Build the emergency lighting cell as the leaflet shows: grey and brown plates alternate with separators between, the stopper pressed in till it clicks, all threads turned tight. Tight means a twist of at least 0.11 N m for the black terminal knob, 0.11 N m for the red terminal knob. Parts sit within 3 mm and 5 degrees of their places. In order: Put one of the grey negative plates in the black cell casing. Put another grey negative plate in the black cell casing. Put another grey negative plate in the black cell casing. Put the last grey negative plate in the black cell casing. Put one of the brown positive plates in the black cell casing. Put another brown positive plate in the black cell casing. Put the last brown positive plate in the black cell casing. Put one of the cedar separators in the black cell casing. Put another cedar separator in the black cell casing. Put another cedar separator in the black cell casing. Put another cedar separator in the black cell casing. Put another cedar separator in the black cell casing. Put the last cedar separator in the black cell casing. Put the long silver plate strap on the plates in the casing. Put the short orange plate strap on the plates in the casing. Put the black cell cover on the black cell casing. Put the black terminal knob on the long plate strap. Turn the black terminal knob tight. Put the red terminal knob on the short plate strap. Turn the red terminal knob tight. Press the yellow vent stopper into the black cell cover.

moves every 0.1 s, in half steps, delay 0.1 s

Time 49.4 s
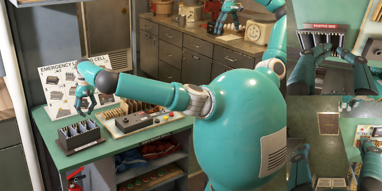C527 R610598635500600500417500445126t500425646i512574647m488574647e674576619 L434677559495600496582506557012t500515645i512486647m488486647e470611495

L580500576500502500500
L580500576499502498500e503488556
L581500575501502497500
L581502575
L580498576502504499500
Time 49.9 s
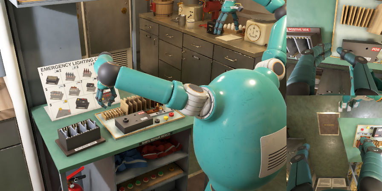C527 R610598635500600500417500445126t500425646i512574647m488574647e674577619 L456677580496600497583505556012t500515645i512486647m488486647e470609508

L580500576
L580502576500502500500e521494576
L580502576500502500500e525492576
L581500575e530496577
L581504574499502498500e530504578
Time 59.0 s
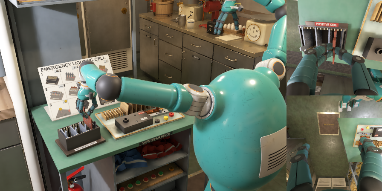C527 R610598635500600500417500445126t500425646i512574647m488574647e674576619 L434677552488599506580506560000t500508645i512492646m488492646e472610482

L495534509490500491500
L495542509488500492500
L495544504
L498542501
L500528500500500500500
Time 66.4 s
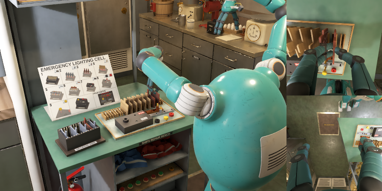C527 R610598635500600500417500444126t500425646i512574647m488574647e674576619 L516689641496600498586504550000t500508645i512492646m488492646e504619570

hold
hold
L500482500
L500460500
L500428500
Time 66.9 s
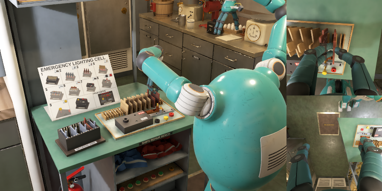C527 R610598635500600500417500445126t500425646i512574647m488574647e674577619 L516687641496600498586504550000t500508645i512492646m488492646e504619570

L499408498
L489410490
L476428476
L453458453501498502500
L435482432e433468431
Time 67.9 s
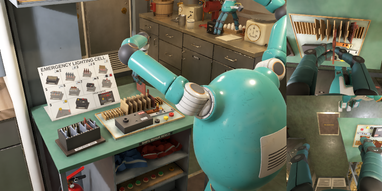C527 R610598635500600500417500445126t500425646i512574647m488574647e674577619 L494665618495600500585504552000t500508645i512492646m488492646e485603545

L420500417500498500500
L421500419501496502500
L421498419501496502500
L422498418501498502500
L422498418503498501500
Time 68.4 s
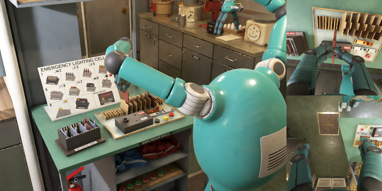C527 R610598635500600500417500445126t500425646i512574647m488574647e674576619 L472665596493600502584504555000t500508645i512492646m488492646e474603521

L422498418503498501500e489504422
L421498419501498502500e494504428
L421498421501496502500e497510429
L421498419501496502500e501510432
L422498418501498502500
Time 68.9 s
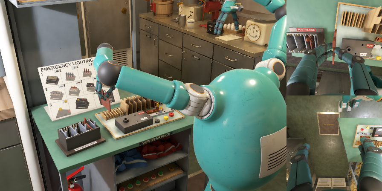C527 R610598635500600500417500445126t500425646i512574647m488574647e674577619 L451665574492600504582504557000t500508645i512492646m488492646e471605499

L422500418501498502500
L421498421503496503500
L426498426
L443504440501498502500
L462512458t500482490m500516492
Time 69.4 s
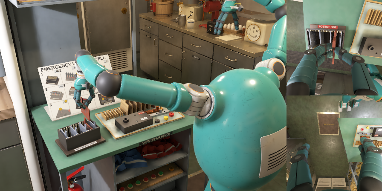C527 R610598635500600500417500445126t500425646i512574647m488574647e674576619 L430665552491599506581504559000t500508645i512492646m488492646e472608484

L477524477
L489532490
L497526497
L500514500
hold
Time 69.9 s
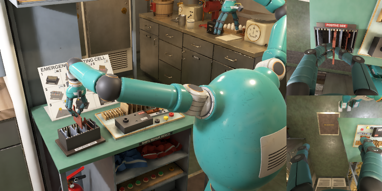C527 R610598635500600500417500445126t500425646i512574647m488574647e674577619 L424671545490599506580504559000t500508645i512492646m488492646e472610482

hold
hold
L500500500
hold
hold
hold
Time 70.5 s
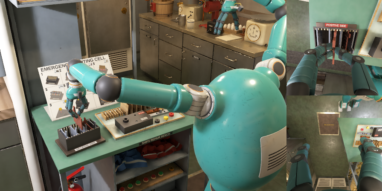C527 R610598635500600500417500445126t500425646i512574647m488574647e674576619 L424672545490599505580505559000t500508645i512492646m488492646e472611482

L502504499501498502500
L502510499500498504500
L500514500499498503500
L500516500
L501516497
L503516497
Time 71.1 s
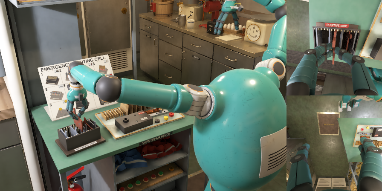C527 R610598635500600500417500445126t500425646i512574647m488574647e674576619 L424675545489599505579506561000t500508645i512492646m488492646e472611481

L502518499497500497500
L497524503493500494500e492498527
L494534507488500492500
L493542510488500492500
L496548506493500494500
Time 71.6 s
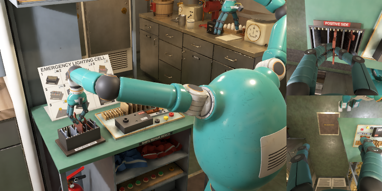C527 R610598635500600500417500445126t500425646i512574647m488574647e674576619 L423681546492600500580506560000t500508645i512492646m488492646e471612486

L499542503
L502528499500500500500
L502514499
L500504500
hold
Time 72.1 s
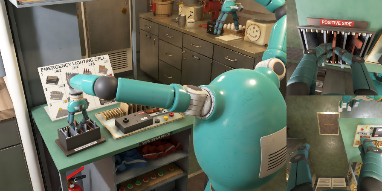C527 R610598634500600500417500444126t500425646i512574647m488574647e674576619 L423691547495600497580506560000t500508645i512492646m488492646e469615491

hold
L500500500t500486493i500512494m500512494
Lt500495498i500504498m500504498
Lt500501500i500499500m500499500
Lt500502500i500498500m500498500
Lt500503500i500497500m500497500
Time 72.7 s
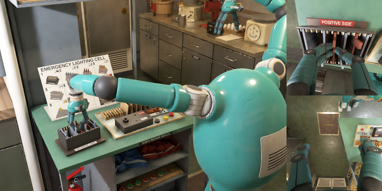C527 R610598635500600500417500445126t500425646i512574647m488574647e674576619 L423691547495600497580506560001t500509645i512491646m488491646e469615491

Lt500504500i500496500m500496500
Li500496500
Lt500504500i500495500m500496500
Li500495501m500495501
Lt500505501
L500498500i500495502
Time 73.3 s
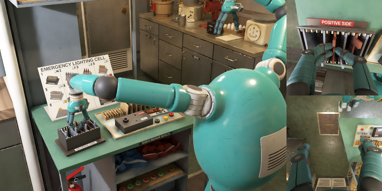C527 R610598635500600500417500445126t500425646i512574647m488574647e674576619 L423691547495600497580506560005t500511643i512489645m488489645e469615491

L500484500t500506502i500495502m500495502
L501466502i500495502
L510444513t500502501i500499500m500499500
L525434526t500499501i500501500m500501500
L549452551500502500500t500499500
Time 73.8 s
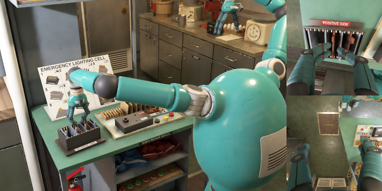C527 R610598635500600500417500444126t500425646i512574647m488574647e674576619 L425682548495600497580506560014t500516645i512484647m488485647e470613490

L568478570500504500500
L577494580499504498500e498488545
L578498583499504498500e499486553
L578500583e501488556
L580500583500502500500
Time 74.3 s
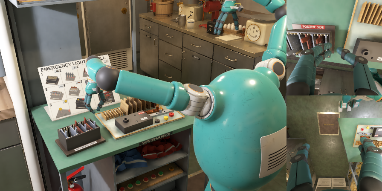C527 R610598635500600500417500445126t500425646i512574647m488574647e674577619 L444677568495600497582506557012t500515645i512486647m488486647e470609499

L580498583502504499500
L578500582
L578502582499504498500
L578500583e518496580
L580500583502504499500e524492579
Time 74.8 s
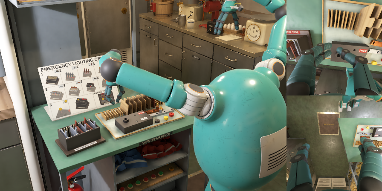C527 R610598635500600500417500445126t500425646i512574647m488574647e674577619 L465677591495600497583506555012t500515645i512486647m488486647e471608517

L580500583
L579502581500502500500
L578502582500504500500
L578500582
L578500583502504499500
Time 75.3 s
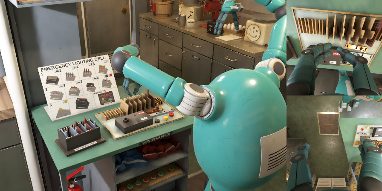C527 R610598635500600500417500445126t500425646i512574647m488574647e674576619 L486677613495600497585506552012t500515645i512486647m488486647e480608540

L580500583e558506582
L577500580502502499500e565508578
L566502569500504500500e560514567
L552504554e551516552
L532518532e530518533
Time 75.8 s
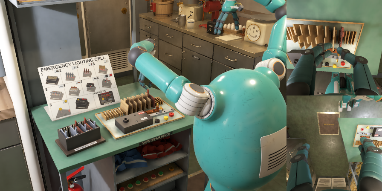C527 R610598635500600500417500444126t500425646i512574647m488574647e674576619 L506677634496600497587505550012t500515645i512486647m488486647e495611561

L514518516502500499500e512512512
L502520505
L500512500
L499508498
hold
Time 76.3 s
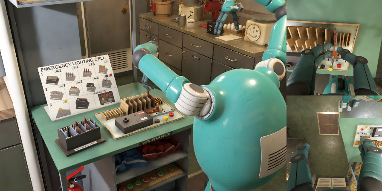C527 R610598635500600500417500445126t500425646i512574647m488574647e674577619 L509681637496600497587505550012t500515645i512486647m488486647e500614566

hold
L500500500
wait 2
L503510501
L503524501
L503540501
L503548501
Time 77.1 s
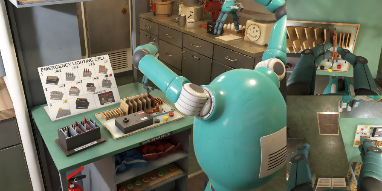C527 R610598635500600500417500445126t500425646i512574647m488574647e674577619 L510684637496600498587505550012t500515645i512486647m488486647e500616566

L502542499
L500528500t500496500i500505500m500505500
L500514500t500495500i500506500m500505500
L497508499m500505500
Lt500495500i500506500m500505500
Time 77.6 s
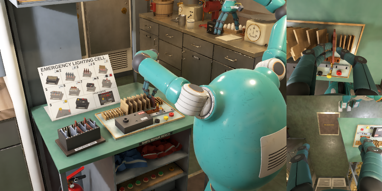C527 R610598635500600500417500445126t500425646i512574647m488574647e674577619 L510693637496600497587505550006t500512645i512489647m488489647e499620567

L500500500t500501500i500506500m500506500
Lt500493497i500506498m500505498
Lt500485492i500511494m500511494
Lt500478488i500515491m500514491
Lm500514492
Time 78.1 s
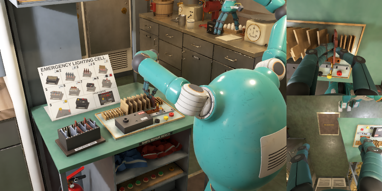C527 R610598635500600500417500444126t500425646i512574647m488574647e674577619 L510693637496600497587505550000t500510645i512493647m488493647e499620567

L500492500m500515493
L500484500t500480490
L501476502i500516493
L501476502
L500482500
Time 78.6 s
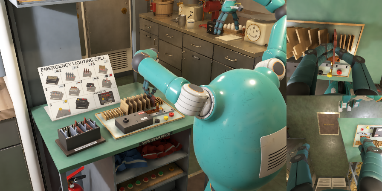C527 R610598635500600500417500444126t500425646i512574647m488574647e674577619 L510691637496600498587505550000t500509645i512493646m488492646e499619567

hold
hold
hold
L500484500
L500464500
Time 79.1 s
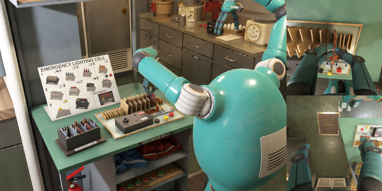C527 R610598635500600500417500445126t500425646i512574647m488574647e674577619 L510688637496600497587505550000t500509645i512492647m488492646e499618567

L501432502
L497412499
L491410491
L480426478
L460454459500498500500
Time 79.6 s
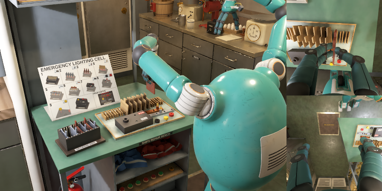C527 R610598635500600500417500445126t500425646i512574647m488574647e674577619 L509669636496600498587504550000t500508645i512492647m488492647e500610564

L441478441503498501500e446470437
L428494427503498501500e438476425
L426498421503498501500
L424498422501496502500
L424498422t500482490i500517491m500517492
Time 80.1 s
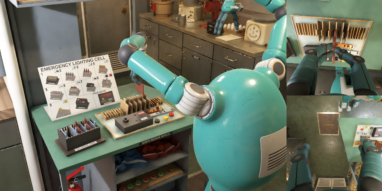C527 R610598635500600500417500444126t500425646i512574647m488574647e674577619 L491665618495600500586504552000t500508645i512492647m488492647e486603547

L424500422500498500500
L424500422503498501500
L424498422503498501500e472496416
L426498421501496502500
L426498421
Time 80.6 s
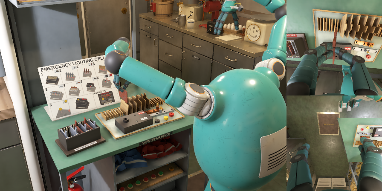C527 R610598635500600500417500444126t500425646i512574647m488574647e674577619 L471665597494600502584504554000t500509645i512492647m488492647e475603524

L424500422501498502500
L422498423503498501500
L424498422503498501500
L424498422501496502500
L424498422501496502500
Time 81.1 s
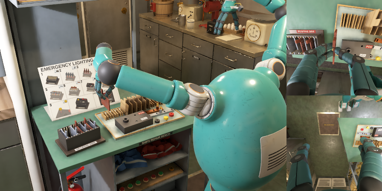C527 R610598635500600500417500445126t500425646i512574647m488574647e674577619 L450665575493600504583504556000t500509645i512492647m488492647e471605503

L424498422501498502500e504504444
L424498422501498502500e506504449
L427498423501498502500e505506456
L426498421502498504500
L427502423501498502500
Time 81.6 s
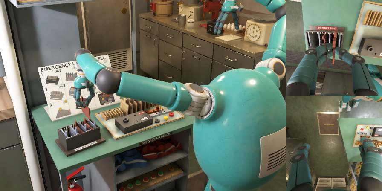C527 R610598635500600500417500444126t500425646i512574647m488574647e674576618 L429665554492600505582504558000t500509645i512492647m488492647e472607488

L430498430503496501500
L448504446
L467512464501498502500
L481522482
L491532491
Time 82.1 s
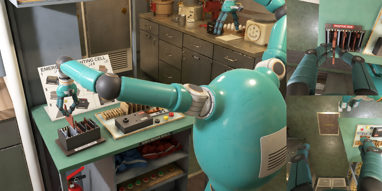C527 R610598635500600500417500444126t500425646i512574647m488574647e674577619 L415667539491599506580504560000t500509645i512492647m488492647e472610483

L497526497
L499514498
hold
hold
L501500502
hold
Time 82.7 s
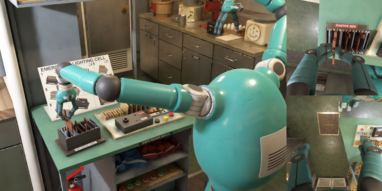C527 R610598635500600500417500445126t500425646i512574647m488574647e674577619 L414672538490599506580504560000t500509645i512492647m488492647e472611482

hold
hold
L500504500497500503500
L500510500496498506500
L503516501496498506500
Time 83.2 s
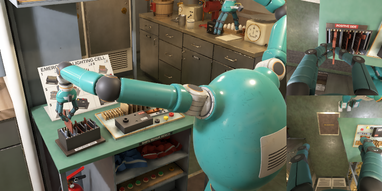C527 R610598635500600500417500445126t500425646i512574647m488574647e674577619 L414673539489599504580506560000t500509645i512492647m488492647e472611482

L502516499497498503500
L501516497
L503516497
L502518499497500497500
L497522503494500496500
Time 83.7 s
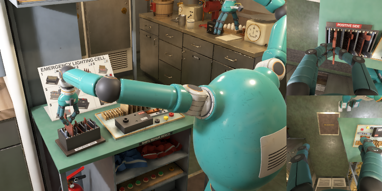C527 R610598635500600500417500444126t500425646i512574647m488574647e674577619 L415677538487599502579509561000t500509645i512493647m488492647e472612482

L494534507490500491500
L493542510487500490500e488508551
L496546506
L499544503497500499500
L500532500
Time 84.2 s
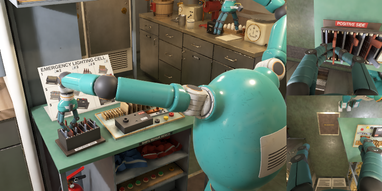C527 R610598635500600500417500444126t500425646i512574647m488574647e674577619 L413688540493600494579509560000t500509645i512493647m488492647e469614491

L500514500
L500504500
hold
hold
hold
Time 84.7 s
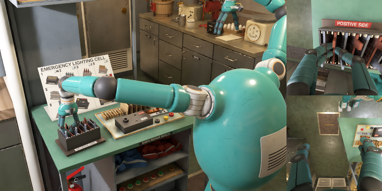C527 R610598635500600500417500445126t500425646i512574647m488574647e674577619 L413691540493600494580509560000t500509645i512492647m488492647e469616492

Lt500491496i500509496m500509496
Lt500499500i500501500m500501500
Lt500502500i500499500m500499500
Lt500503500i500497500m500497500
Lt500504500i500496500m500496500
Lt500505500i500496500m500496500
Lt500506501i500495500m500495500
Lt500507501i500495500
